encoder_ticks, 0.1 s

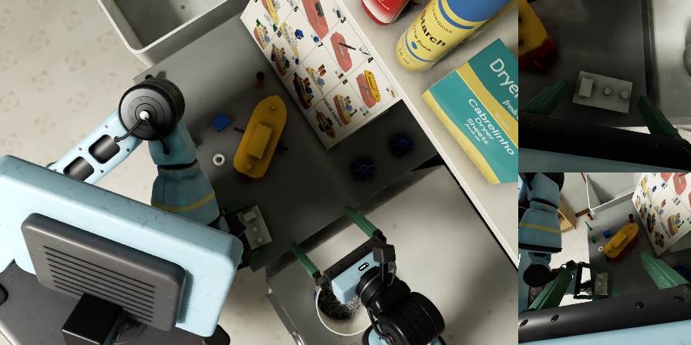R joints 102 43 -30 108 -67 89 -6, 458 -144 317, 5 80 -60, 97 -18 -16, 110. L joints 138 -1 -107 132 -121 80 120, 348 -58 59, 55 -20 -81, -35 -94 0, 110. Torso joints 380. Base. Camera 405 -33 1069, 5 6 -100, 73 -69 0
3203,2535,1707,3280,1288,3064,1984,110,3614,2037,826,3551,667,2961,3412,110,380,0,0,2048

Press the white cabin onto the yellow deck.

3204,2535,1707,3280,1288,3064,1985,110,3599,2029,794,3535,636,2946,3419,110,379,0,0,2048
